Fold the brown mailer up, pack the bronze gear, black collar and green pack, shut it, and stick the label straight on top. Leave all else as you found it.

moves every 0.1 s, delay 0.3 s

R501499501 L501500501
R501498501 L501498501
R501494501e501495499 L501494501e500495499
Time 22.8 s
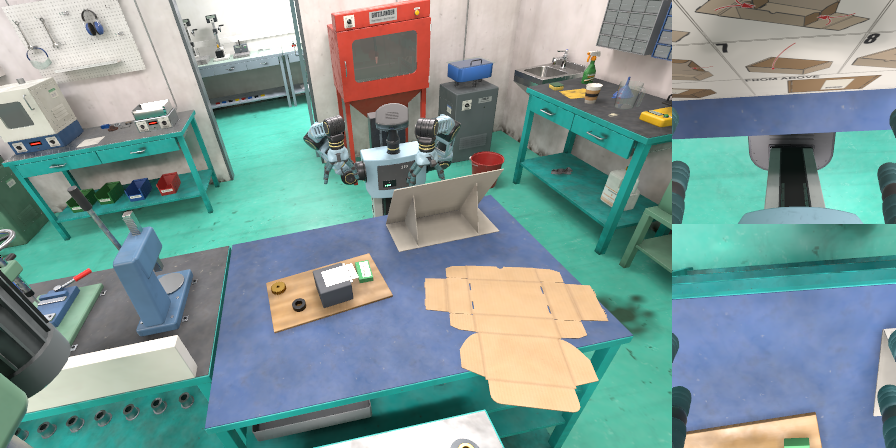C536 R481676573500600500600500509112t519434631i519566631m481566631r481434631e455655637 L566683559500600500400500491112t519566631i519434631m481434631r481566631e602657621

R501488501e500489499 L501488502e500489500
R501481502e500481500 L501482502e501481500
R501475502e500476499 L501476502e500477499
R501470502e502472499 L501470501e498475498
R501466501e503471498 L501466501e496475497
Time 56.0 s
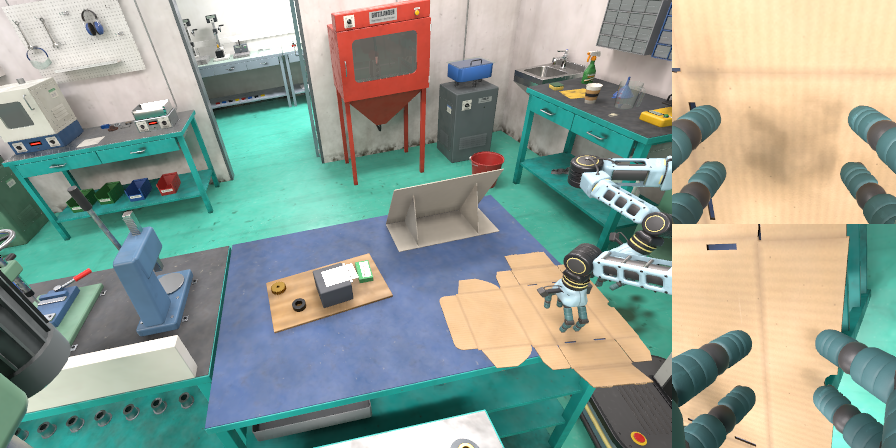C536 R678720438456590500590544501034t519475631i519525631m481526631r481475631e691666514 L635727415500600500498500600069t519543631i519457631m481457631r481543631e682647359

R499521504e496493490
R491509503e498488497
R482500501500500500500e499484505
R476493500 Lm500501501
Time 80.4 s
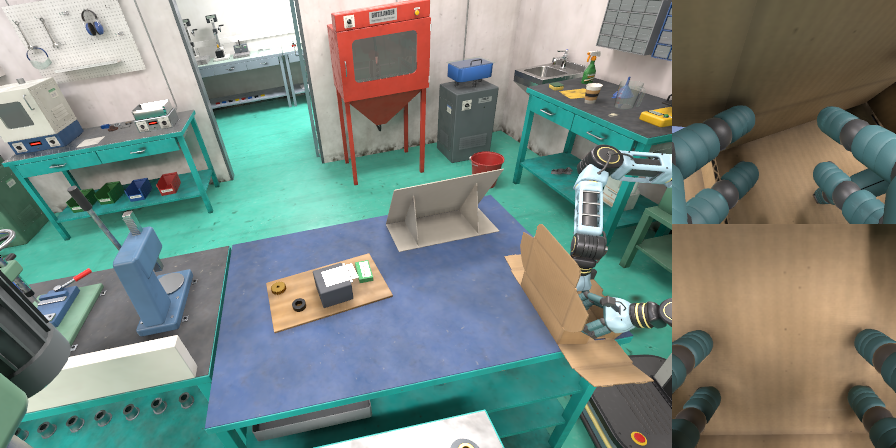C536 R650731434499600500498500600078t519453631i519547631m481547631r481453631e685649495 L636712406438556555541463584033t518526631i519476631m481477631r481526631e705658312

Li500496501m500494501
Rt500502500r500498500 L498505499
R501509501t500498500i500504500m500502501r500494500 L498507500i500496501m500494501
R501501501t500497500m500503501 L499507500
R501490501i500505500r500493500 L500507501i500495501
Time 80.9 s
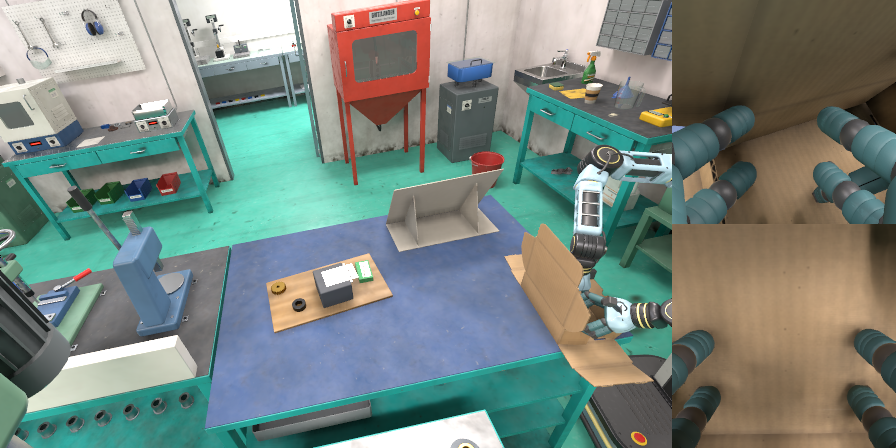C536 R650731434500600500498500600077t519454631i519546631m481547631r481453631e685649495 L636712406437555555540463584034t518526631i519476631m481475631r481526631e705659312

R501474501t500497500i500503500m500504500 Lm500493502
R501459501t500505500i500494500m500496500r500504500
R501456503500500501500t500511500i500488500m500491499r500510500 Lm500492502
R501462505500500501500t500511500m500490500r500511500 Li500495501
R499469508500500502500t500511500i500489500m500490500r500510500
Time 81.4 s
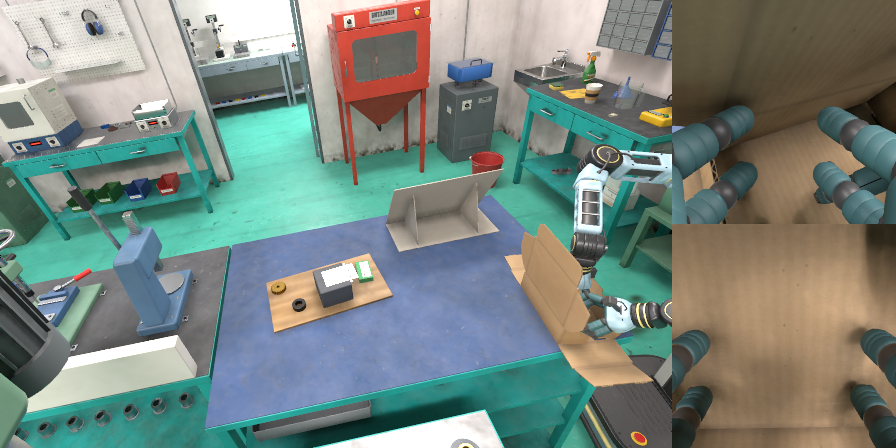C536 R650729434500600500498500600083t519451631i519550631m481549632r481447631e686648496 L636713406437556554541464584034t518526631i519476631m481476630r481526631e705659312

R498473511500500503500t500511500i500488500m500489500r500511500
R497477517500500503500t500511500i500488500m500489500r500511500 Lm500492501
R496482522500500503500t500505500i500490500m500489500r500511500
R495487526500500503500t500504500i500495500m500495500r500511500
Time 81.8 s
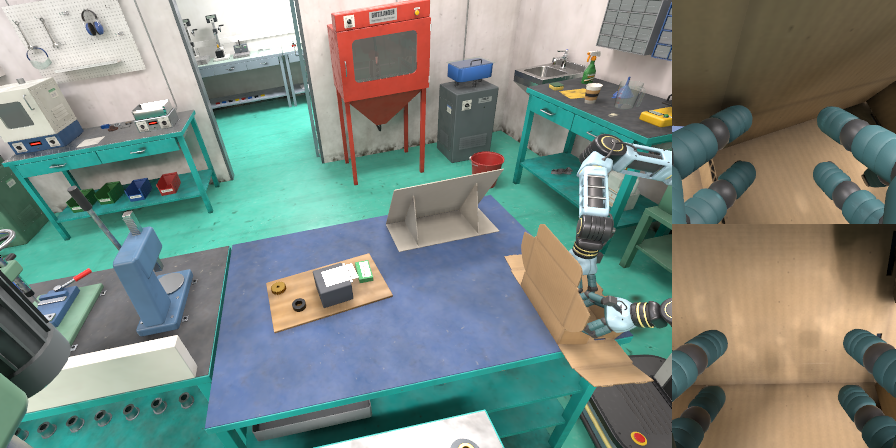C536 R650715435498600500498500600061t519463631i519539631m481540632r481457632e688641499 L636712406437556555541464584035t518526631i519475631m481475631r481526631e705659312

R494491528i500497500m500495500r500505500e510493520 Li500496501
R494493528500500502500t500502499m500498499r500501499 Le499501501
R494494528500500502500r500503500
R494497528500500503500i500499500m500499500
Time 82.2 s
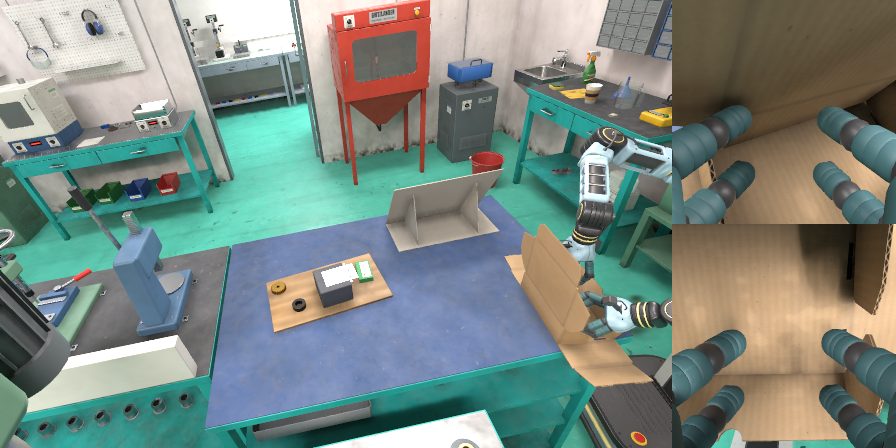C536 R649708442494600500498500600040t519472632i519528631m481529632r481469632e691638505 L636712407437556555541464584035t518526631i519474631m481475631r481526631e705659312

R494502527500500503500r500503500 Lm500493502
R496511522
R498520515t500503501i500497500m500497500r500503500
R499527508t500503499i500493498m500493498r500507498
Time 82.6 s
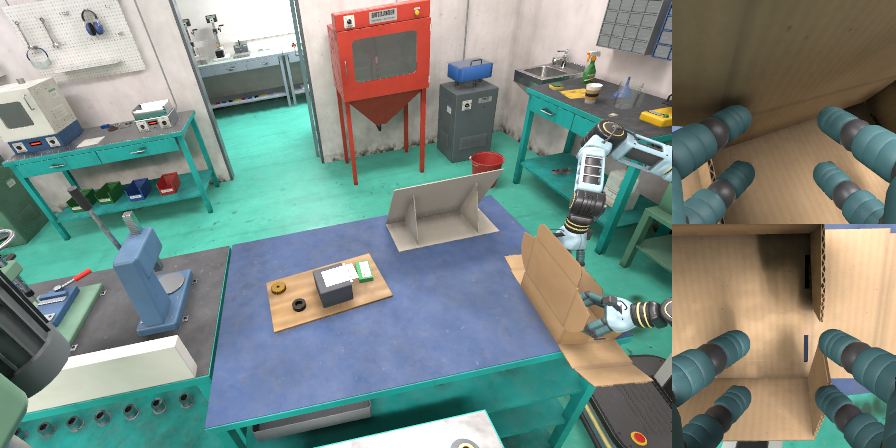C536 R647706451492600499498500600037t519474631i519527631m481527631r481473631e695636512 L636712407437556555541464584035t518526631i519474631m481474631r481526631e705658312

R499530503t500504501i500495500m500495500r500505500 Li500497501
R500529500t500505500i500495500m500495500r500505500
R500526499t500509501i500491501m500491501r500509501 Lm500493501
R501520499t500502499i500496499m500496499r500504499
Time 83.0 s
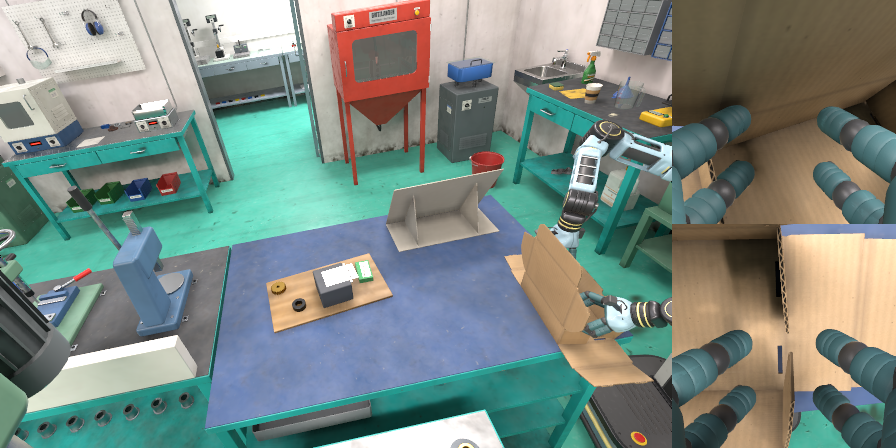C536 R646711457490599499498500600032t519476631i519524631m481524631r481476631e696639517 L636712407437556554541464584036t518526631i519474631m481474631r481526631e705658312

R500513498t500507497i500488496m500488496r500512496
R501507498t500502499i500497499m500497499r500503499
R500503497t500508498i500490497m500490497r500510497
R500501498t500511497i500486494m500486494r500514494
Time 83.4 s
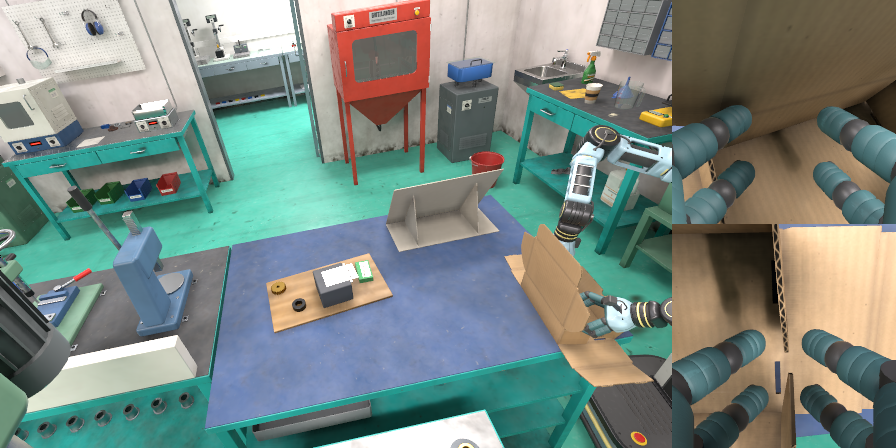C536 R646720457490600500498500600018t519483631i519517631m481517631r481484631e695642516 L636712407437556554541464584035t518526631i519474631m481475631r481526631e705658312

Rt500512495i500482491m500482491r500518491
Ri500484492m500486493r500514493
Rt500506498i500487494r500513494
Rt500507498i500486493m500485493r500514493
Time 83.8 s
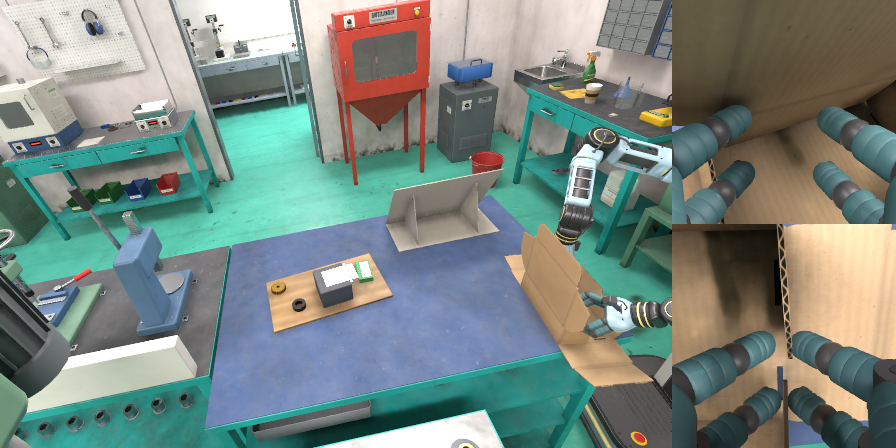C536 R646722457490599500498500600003t519490628i519509629m481508628r481492628e694643515 L636712407437556554541464584035t518526631i519474631m481474631r481526631e705658312

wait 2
Ri500485493r500515493
Lm500494500
hold
Li500497500
Lm500493501
R500501499t500506497i500487493m500487493r500513493 Li500498500
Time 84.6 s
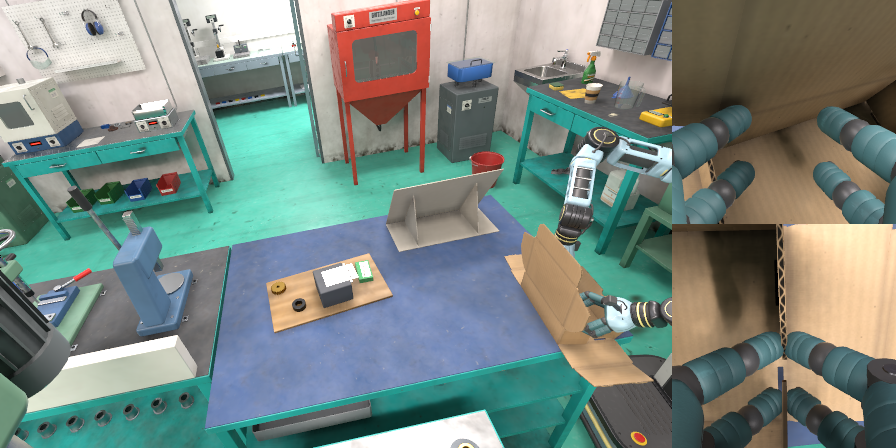C536 R646722457490599500498500600000t519493628i519507628m481507628r481493628e694643515 L636712407437556554541464584035t518526631i519474631m481475631r481526631e705658312

R499505499500500504500t500504498i500489495m500489495r500511495
R498510499500500507500t500503498i500490495m500490495r500510495 Lm500493502
R497513499500500511500t500502499i500491496m500491496r500508496
R496516499500500512500i500492496m500492496 Lm500493502
R496516499500500512500t500502500i500493497
R497515500499499512500m500493497r500507497e501499501
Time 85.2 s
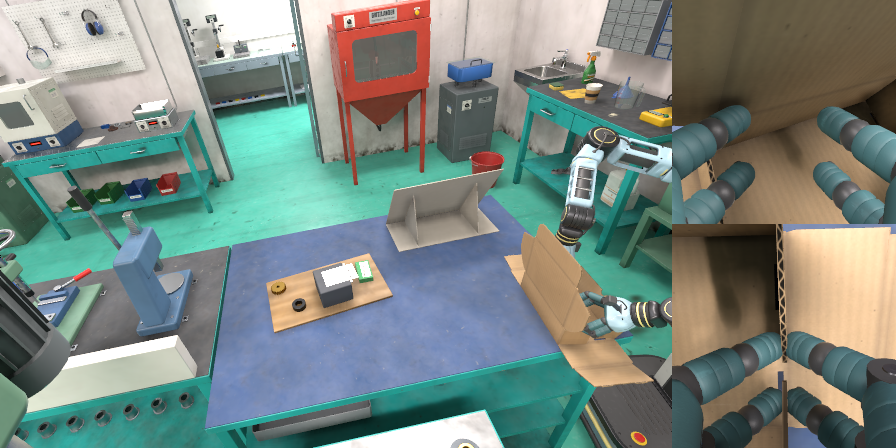C536 R645723457485599500499500600000t519493628i519507628m481507628r481493628e694643516 L636713407437556554541464584036t518526631i519474631m481474631r481526631e705658313

R499514500499499511500e500501500 Li500499501
R500512499499499509500t500502499i500494497e500501501 Lm500493502
R501509499500500506500e499502499
Ri500494498
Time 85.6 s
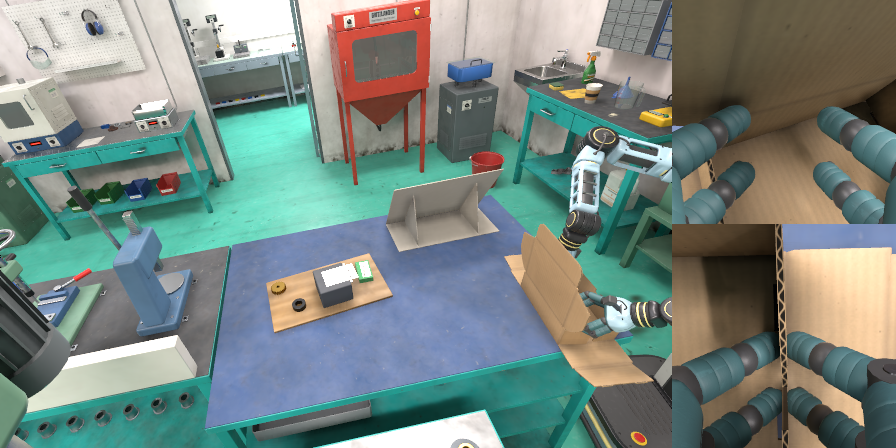C536 R644727457471596500498500600000t519492629i519507628m481508628r481493628e695643516 L636713407438556554541464584036t518526631i519474631m481475631r481526631e705658313

Li500499500
Rt500501500
Rm500493497 Lm500492502
hold
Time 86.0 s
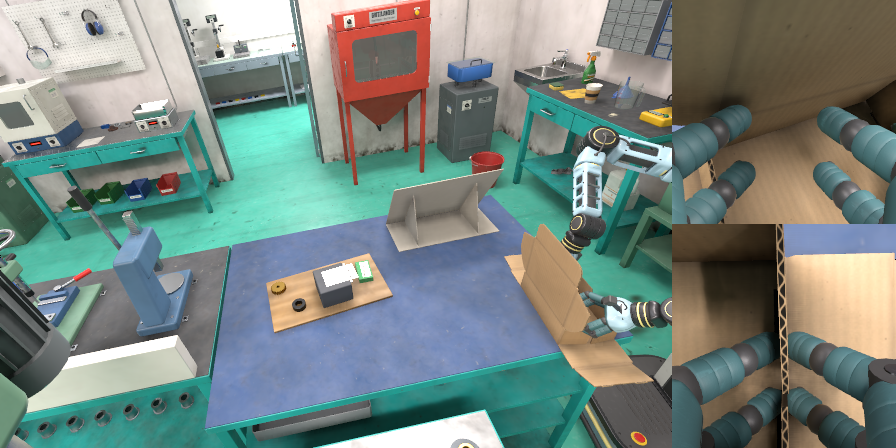C536 R643729456464593500499500600000t519492628i519508628m481508628r481493628e695643517 L636713407437556554541464584035t518526631i519474632m481475631r481526631e705658312

Rr500506497
hold
R501504499t500507497i500486493m500486493r500514493
R500506499t500514492i500477485m500476485r500524485 Lm500492501
R500507499i500476485m500476485
R500507499m500476485r500524485
hold
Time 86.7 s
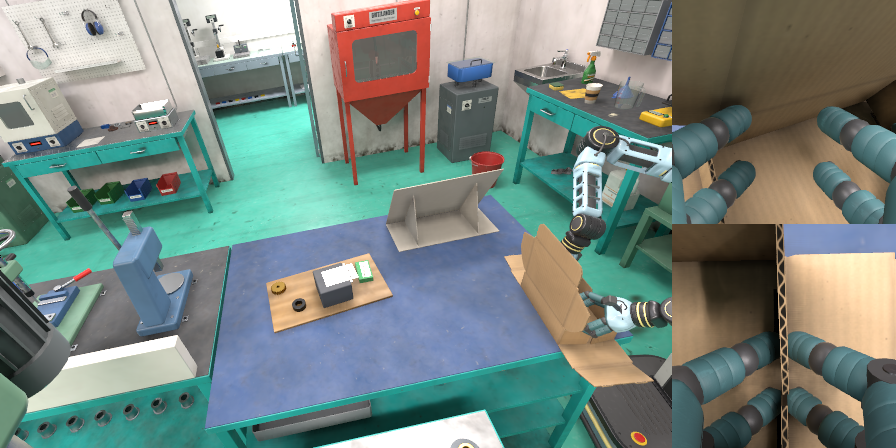C536 R643729456464593500499500600000t519493628i519507628m481507628r481493628e695643517 L636712407437556554541464584035t518526631i519474631m481475631r481526631e705658313

hold
L505501483501499489500i500500499
L511494466500498478500
L517492448500497470500i500501500e531468483
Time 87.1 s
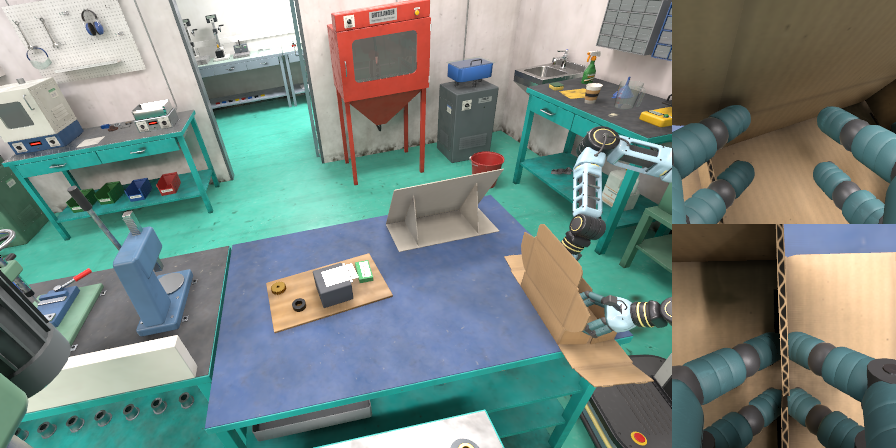C536 R643730456464593500499500600000t519494628i519507628m481507628r481494628e695643516 L637712407437556554541464584036t518526631i519474631m481474631r481526631e705658313

L520492441501497467500e534484481
L522497439501498464500m500499500
L524499439501500463500m500505499
L524500439500500462500m500506499
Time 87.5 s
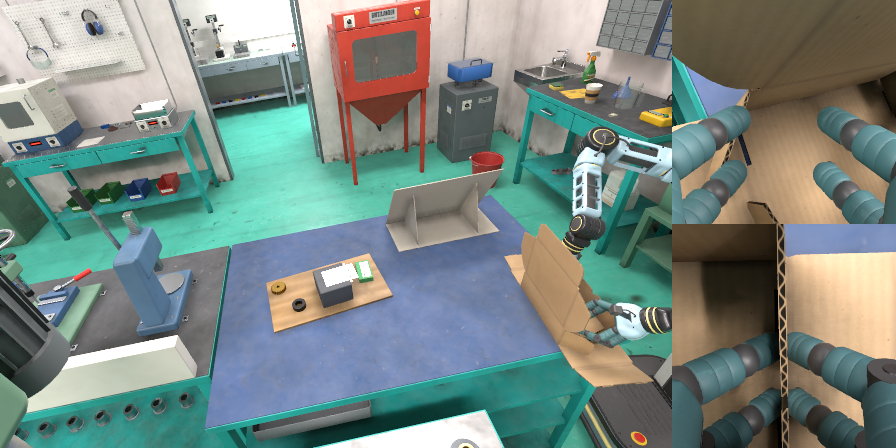C536 R643730456464593500498500600000t519494628i519506628m481507628r481494628e695643516 L640711395450570552530457586036t518526631i519474631m481469632r481526631e710650310

L524502439500500463500m500506499
L519516450500500471500
L511536465500500482500
L505554481
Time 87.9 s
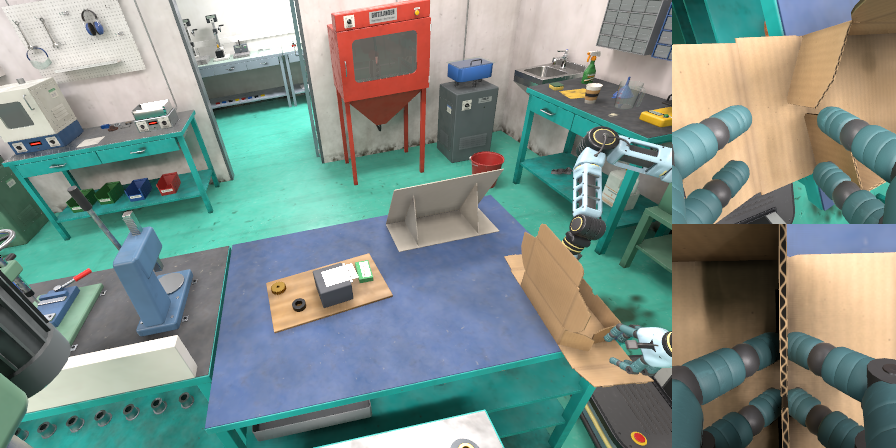C536 R643730456464593500498500600000t519494628i519506628m481507628r481494628e695643516 L648712374481584551509450586035t518526631i519475631m481472632r481526631e719651304

L501562492t500498500i500501500m500502500r500498500
L500549502t500497499i500505499m500505499r500496499
L500529511t500499500i500502500m500501500r500499500
L499510519t500498499i500504499m500504499r500496499
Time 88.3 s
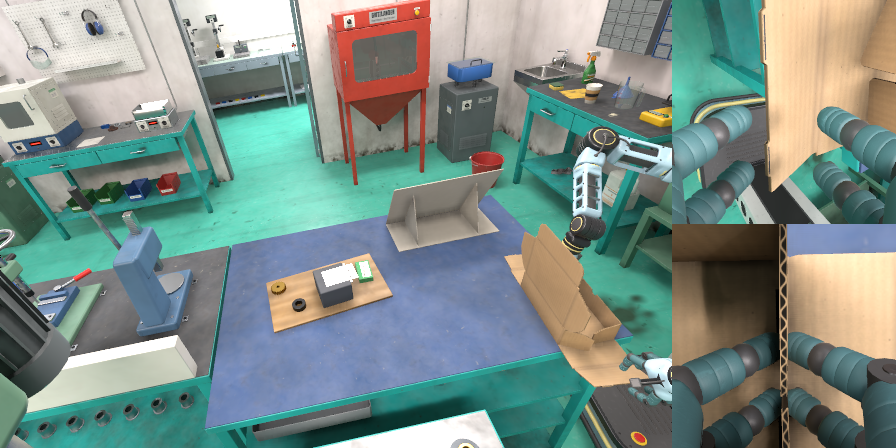C536 R643730456464593500498500600000t519494628i519506628m481507628r481494628e695643516 L652724363499586550498450586035t518526631i519475631m481474631r481526631e719654303

L499500525t500495499i500508498m500508498r500492498
L499495524502500501500
L499491518505500501500t500494499i500508498m500508498r500492498
L499488511507500501500t500494499i500507498m500508498r500493498
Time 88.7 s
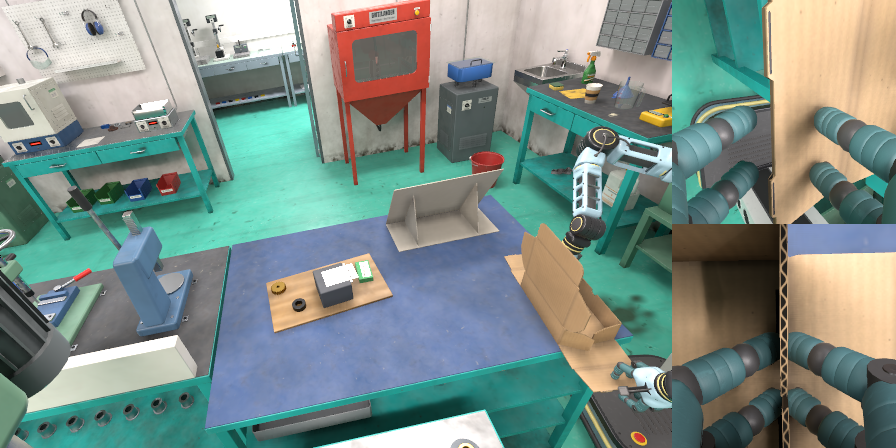C536 R643730456464593500498500600000t519494628i519506628m481507628r481494628e695643516 L652733366499587550498450587029t518523630i519478631m481477631r481523630e715657305

L500488507507500500500t500498501i500501502m500501502r500500502
L500492504t500499502r500501503
Lt500499502i500500502m500500502r500501503
Lt500497501i500497501m500503501r500498501
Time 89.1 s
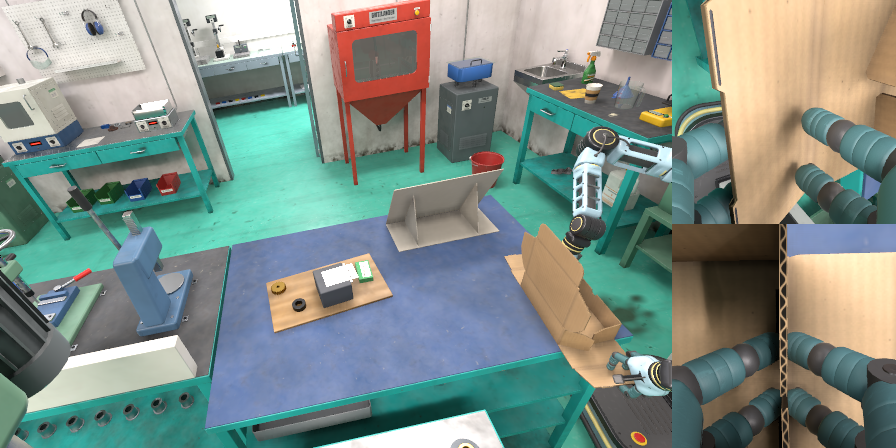C536 R643730456464593500498500600000t519493628i519506628m481507628r481494628e695643516 L651730372499584554498446584013t518516629i519487629m481487628r481514628e714657306

L500499501t500495500m500505500r500496500
R500500501500500500500 L500500501t500495500m500499500r500495500
Lt500495500r500495500
Lt500495500r500496500
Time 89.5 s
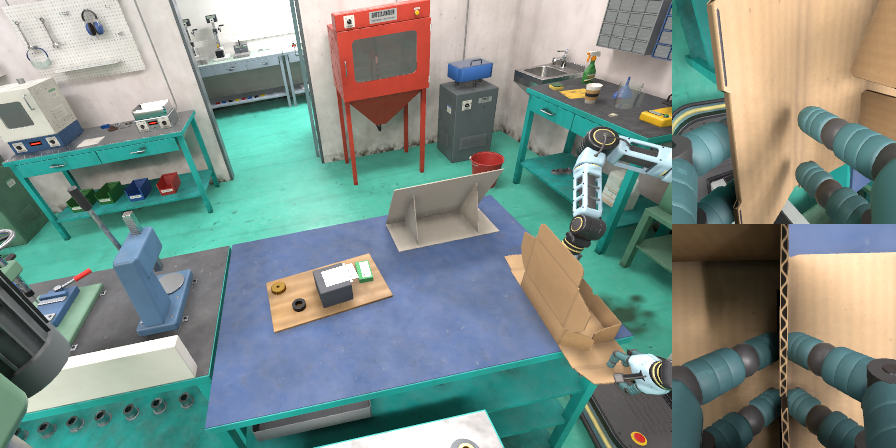C536 R643730456464593500498500600000t519493628i519506628m481507628r481494628e695643516 L651729373499582557498443582014t518514631i519484631m481486631r481514631e714657306

Lt500495500r500495500
Lt500495500r500495500
Lr500495500
R501503501i500478487m500477486r500522486 L501499500t500492496i500514495m500514495r500489495
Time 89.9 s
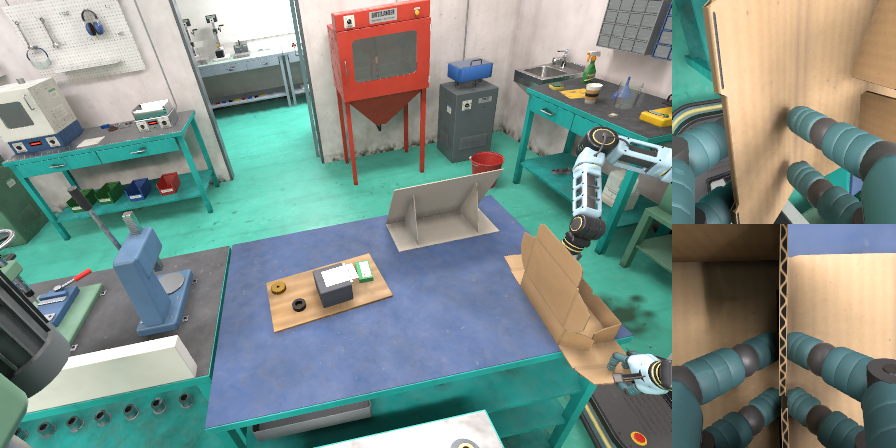C536 R643729456464593500498500600000t519493628i519506628m481507628r481494628e695643516 L651729373499582557498443582010t518508631i519482631m481484631r481509631e714657306

R501506502 L502498501t500485491i500526488m500526488r500479487
R502508503 L503496501501500501500t500481488i500532483m500533482r500473481
L502495501i500528485m500529483
L501493502498500500500
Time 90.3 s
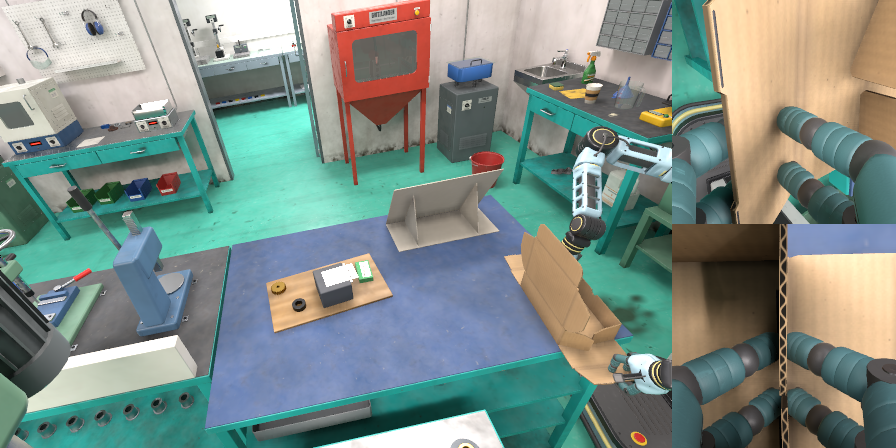C536 R643730456464593500498500600000t519493628i519506628m481507628r481494628e695643516 L651729373499582557498443582001t518503630i519486630m481487631r481503630e714657306

L500492505492500499500
L500491509484500499500
L500490513477500499500
L500490516472500499500
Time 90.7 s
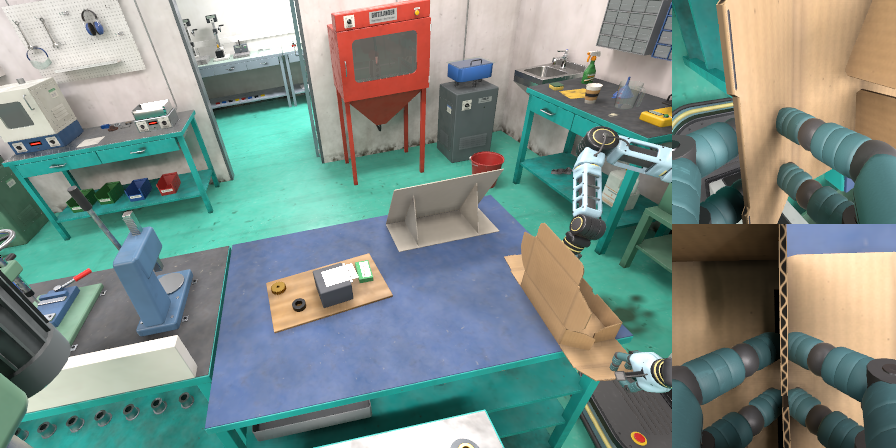C536 R643730456464593499498500600000t519493628i519506628m481507628r481494628e695643517 L652727373499582557499443582000t518502629i519488630m481489630r481502629e715657305

L500490519469500499500
L499488520470500499500e464467538
L499483521474500499500
L499477523480500499500
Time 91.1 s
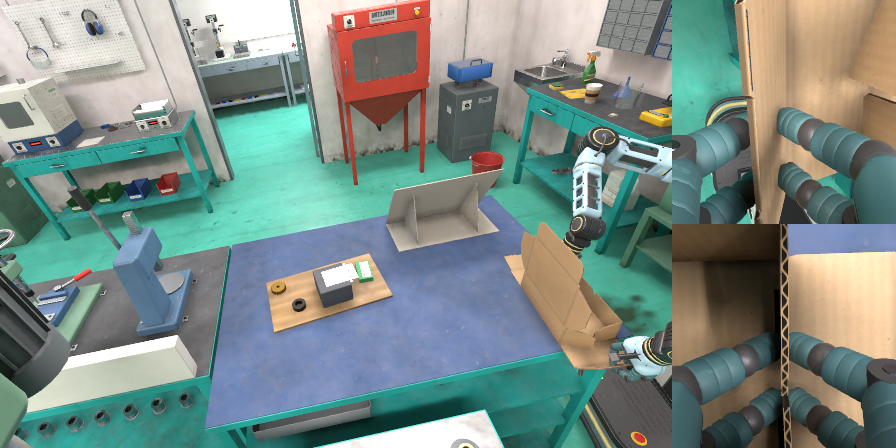C536 R643730456464593499498500600000t519493628i519506628m481507628r481494628e695643517 L652725376499594534498466594000t518502629i519489630m481489630r481502629e709651310

L499473526484500499500
L499473529487500499500
L498475534489500500500i500525486m500526485
L498479538490500500500
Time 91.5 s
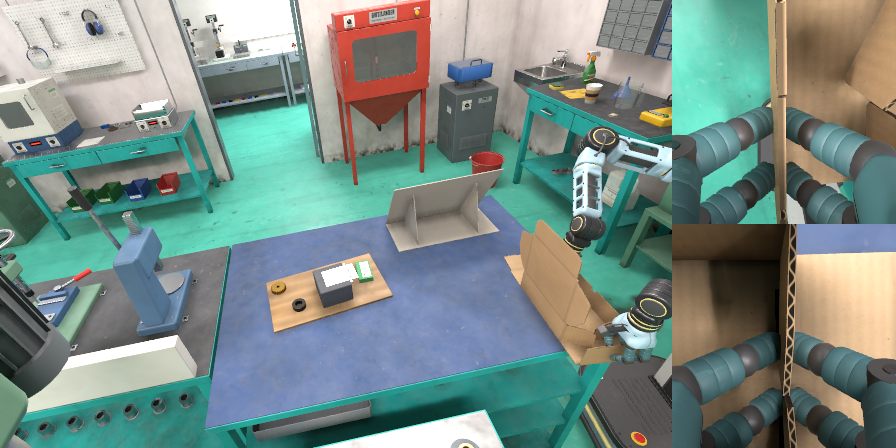C536 R643730456464593499498500600000t519493627i519506628m481507628r481494628e695643517 L652719381500600506498494600000t518502630i519489629m481490629r481503630e699641322

L498484542491500500500i500526485m500527484
Rt499511494r500520488 L497488544493500500500
L497493544495501500500
Rt499510495r500517490 L497497539498501500500
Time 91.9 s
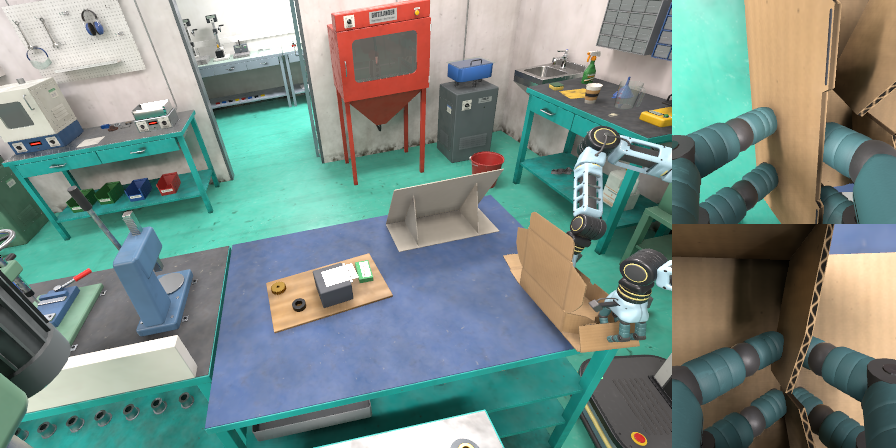C536 R643729456464593500499499600000t519494627i519507628m481508629r481496626e695643517 L652711389500600490497510599000t518503630i519489629m481489629r481504630e694635334

hold
R500508501499499500500 Lm500528485
hold
hold
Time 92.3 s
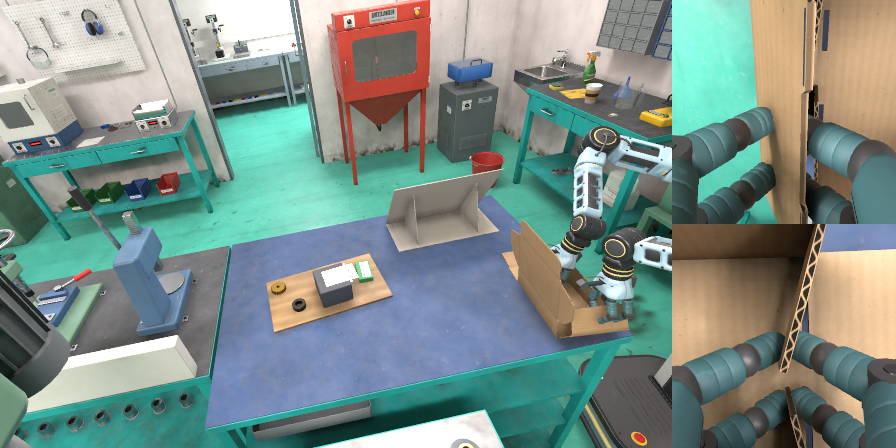C536 R643730457464593500498499600000t519494627i519508629m481510629r481497626e695643517 L651709402500598482498518598000t518501630i519488629m481489629r481502630e689633348

L500500501
hold
Rt500510495i500478487m500476487r500517490
R500508500500500496500t500509496i500480488m500478488r500515492
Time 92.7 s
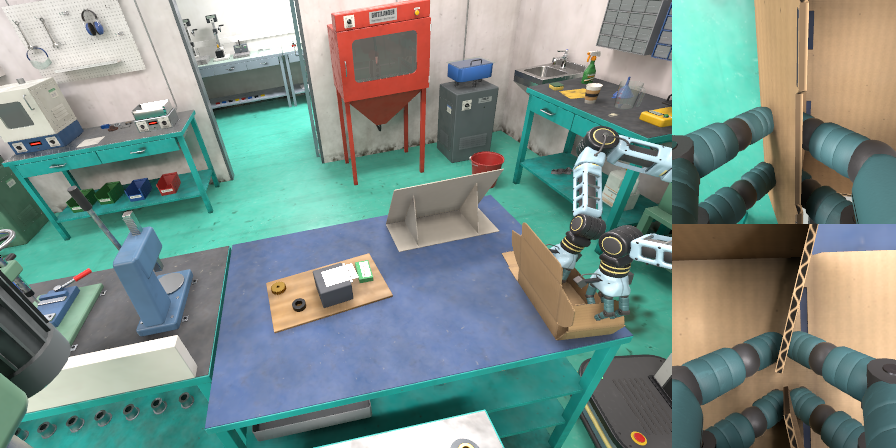C536 R643730457464593500498499600000t519494627i519508629m481509629r481496626e695643517 L651709403500599483498517599000t518502630i519488629m481489629r481502630e688633349

R500509500500500493500t500508496i500481489m500479489
R500511500500500489500t499507497i500482490m500480490r500513493
R500512500500501488500i500483491m500481490r500512494
R500514500500501488500i500485492m500481491
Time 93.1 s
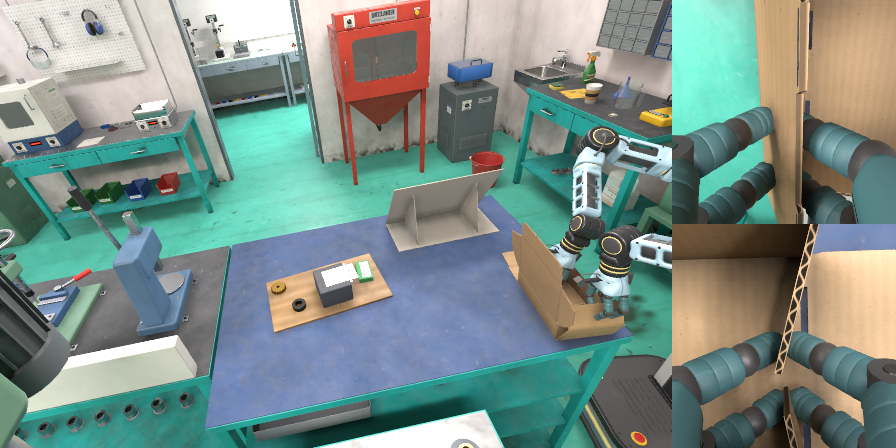C536 R643730457465594500497499600000t519494627i519507628m481510629r481496626e695643517 L651709403500599483498517599000t518502630i519488629m481489629r481502630e688633349

R500515500500501489500t500508497m500482491
Ri500486493r500511495
R501514501
hold
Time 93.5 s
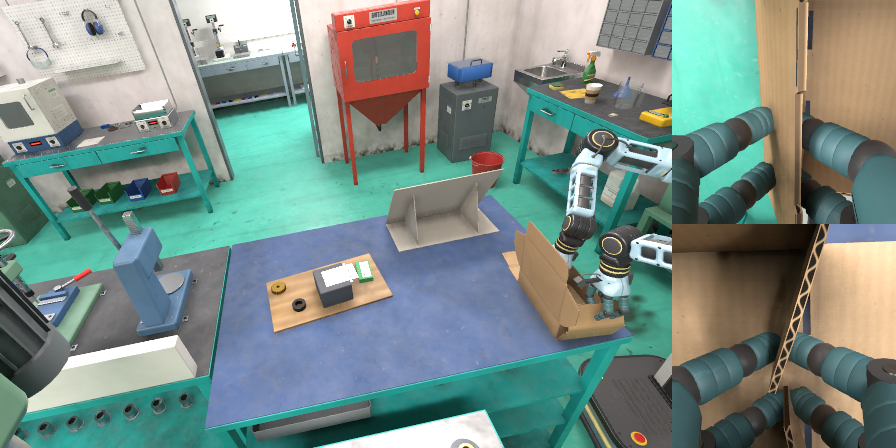C536 R643730456477597500498499600000t518492628i519506627m481510629r481496626e693644515 L651709403500599483498517599000t518502630i519488629m481489629r481502630e688633349

R502513501
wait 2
L501499506502499500500m500528484r500474480e501497503
Ri500487494m500483493 L502499511503498500500
L502499515501498500500
L502501516499499500500i500528484m500529483r500473480
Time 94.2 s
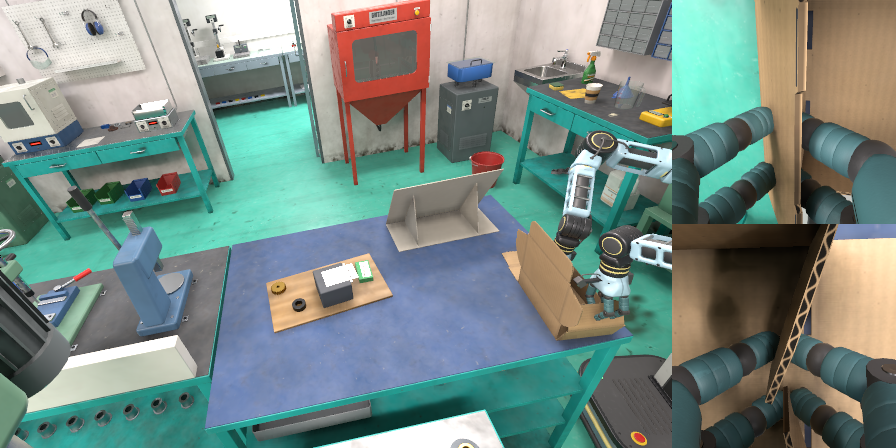C536 R643731456481598500498499600000t519491628i519505627m481510628r481496627e693646514 L651709403500599483498517599000t518502630i519488629m481489629r481502630e688633349

L502502512
L502501507t500486492i500522489m500523488r500479486
L502500500506500501500t500495498i500508497m500508497r500492496
L503497495512500501500t500501500i500499500m500499500r500501500
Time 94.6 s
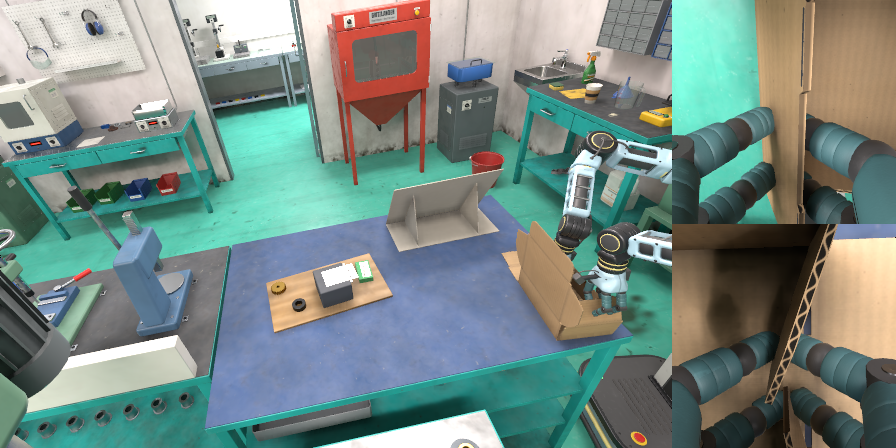C536 R643731456482598500497499600000t519491628i519505627m481510628r481496626e693646514 L652708407501599484496516599000t518502630i519489629m481489629r481502630e688633352

L503490490515500504500t500503500i500497500m500497500r500503500
L503482485514500507500t500504499i500495500m500495500r500504499
L503473472516499510500t500518499i500482500m500482500r500521499
L503469458518499512500t500534499i500468501m500466500r500533500
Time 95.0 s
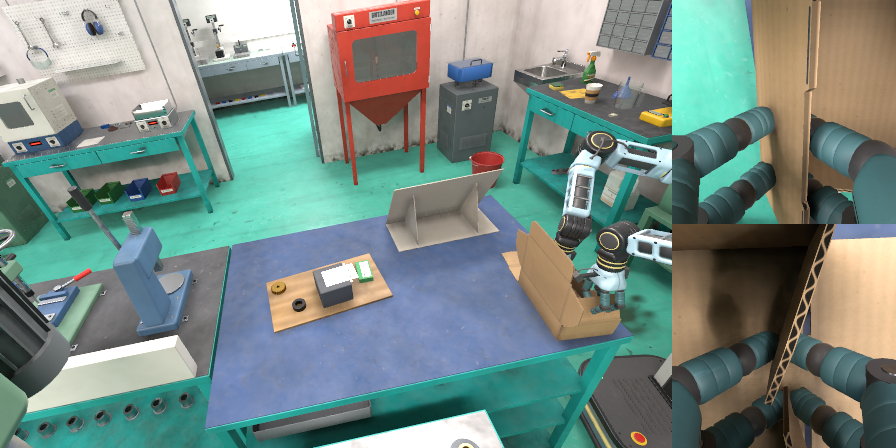C536 R643731456482598500497499600000t519491628i519505627m481510628r481496627e693646514 L652708408500599488497512599000t519503631i519487630m481488630r481504631e688633350

L499477438518499513500t500527501i500476501m500471500r500528501
R502513501500500499500 L495489425516498513500t500517500i500489500m500485500e560525424
L495507422516498510500t500505501i500501500m500501500e563536433
L499521427518499506500m500506500r500502500
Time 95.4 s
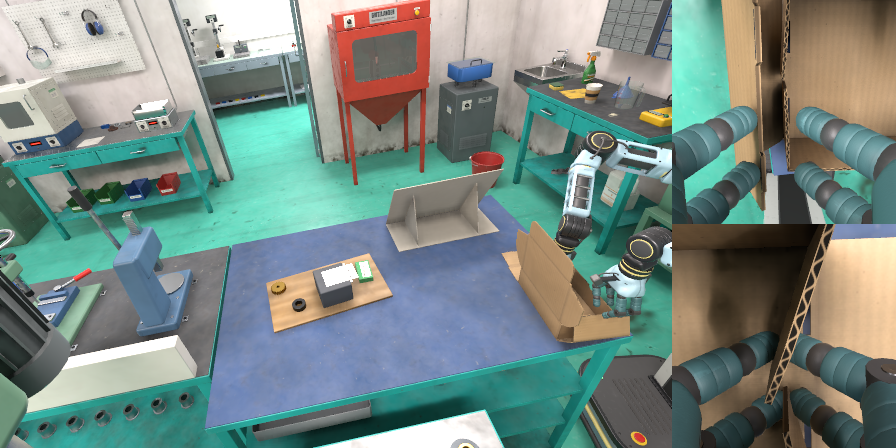C536 R643731457481598500497500600000t519491628i519505627m481509628r481496627e693646514 L652701400490599507496493600032t519521630i519472631m481472631r481520631e697632332

L502538441518500503500
L503549456518500501500
L501557476515499501500
L500556493513499501500
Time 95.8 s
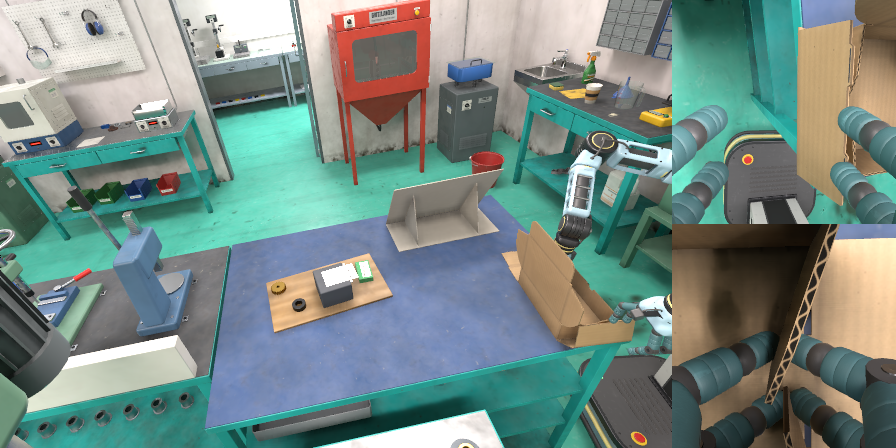C536 R643731456482598500497499600000t519491628i519505627m481510628r481496627e693646514 L650700376478594527497471596059t519537631i519462631m481460631r481537631e716642308

L499540513509499501500
L498520528506500500500
L497499539
L497486544
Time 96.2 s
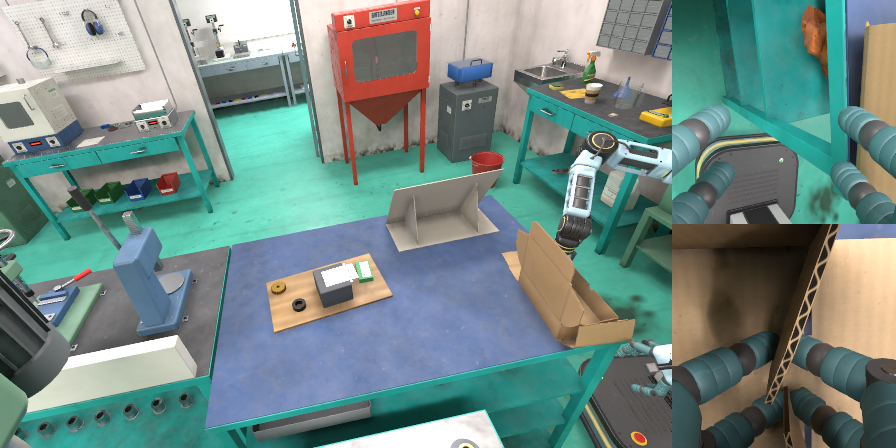C536 R643731456482598500497499600000t519491628i519505627m481510628r481496627e693646514 L650717365477586545497453588058t519537631i519463631m481462631r481537631e726654301

L497480547499500500500
L497481548498500500500
L497487549
L496492548r500501500
